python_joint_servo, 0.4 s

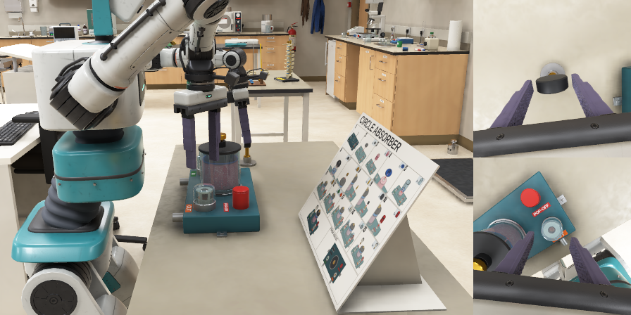R joints 133 23 -112 129 -59 66 139, 279 -69 168, 0 0 -100, -74 -68 0, 67. L joints 92 75 -91 105 87 -83 -155, 454 401 97, 13 -1 -99, -8 -100 0, 72. Torso joints 324. Base. Camera 214 -1178 506, 12 95 -29, 99 -13 -1
right.servo_j([2.316, 0.410, -1.950, 2.257, -1.029, 1.145, 2.420])
right.gripper.move(0.067)
left.servo_j([1.603, 1.310, -1.593, 1.831, 1.523, -1.455, -2.697])
left.gripper.move(0.072)
torso.move(0.324)
base.move(0.000, 0.000, 0.000)

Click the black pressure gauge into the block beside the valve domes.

left.servo_j([1.583, 1.309, -1.600, 1.831, 1.511, -1.431, -2.694])
left.gripper.move(0.046)
